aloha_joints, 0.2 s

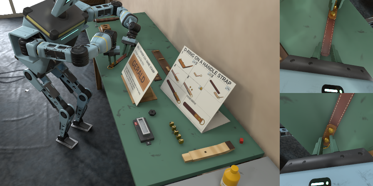R joints 119 -4 -91 89 -92 89 -26, 416 111 25, 0 0 -100, 87 50 0, 22. L joints 108 76 -87 114 -60 62 -68, 431 268 17, -5 -64 -76, -100 7 0, 29. Torso joints 339. Base. Camera 1265 -1156 967, -35 70 -63, 89 45 0
[1.879, 1.318, -1.521, 1.981, -1.055, 1.079, -1.188, 0.26, 2.085, -0.074, -1.585, 1.559, -1.613, 1.561, -0.456, 0.20, 0.339, 0.000, 0.000, 0.000]

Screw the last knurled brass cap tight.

[1.879, 1.318, -1.521, 1.981, -1.055, 1.080, -1.189, 0.00, 2.088, -0.077, -1.587, 1.551, -1.603, 1.562, -0.951, 0.20, 0.339, 0.000, 0.000, 0.000]
